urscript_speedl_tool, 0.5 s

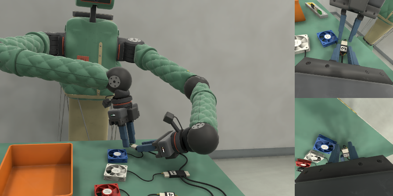R -20 410 811, 26 95 -16, 50 1 86, 27. L 28 408 782, -77 44 46, 51 -1 86, 23. Camera 442, 3 30 95, 99 -10 0

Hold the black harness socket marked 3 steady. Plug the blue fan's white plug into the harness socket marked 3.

speedl(in_tool([0.004, 0.000, 0.000, -0.02, 0.01, 0.01]), a=5) # right
rq_move(222) # right
speedl(in_tool([0.000, 0.000, 0.000, 0.00, 0.00, 0.00]), a=5) # left
rq_move(254) # left
